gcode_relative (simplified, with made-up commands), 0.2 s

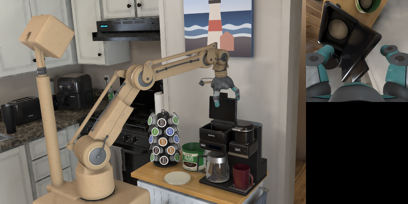R 702 -244 1308, 17 -1 -99, 98 -3 17, 112, tips 0 -66 120, 58 33 119, -57 33 120. Camera -832 -1015 1737, 76 60 -25, 61 -79 -6

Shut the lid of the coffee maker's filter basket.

G91 G1 X-11.2 Y0.3 Z-0.5 A0.0 B0.0 C0.0 S111.4
